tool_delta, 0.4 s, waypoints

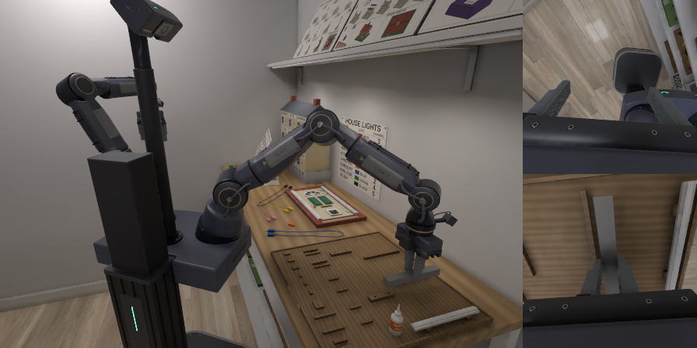R 402 513 653, 0 100 0, 26 -1 -97, 21. L -494 240 1262, 0 100 0, 94 0 -34, 110. Base. Camera 1471, -1 32 95, 100 3 0

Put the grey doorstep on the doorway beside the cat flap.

R509351499500500500479 L500500500500500500500 B500500500
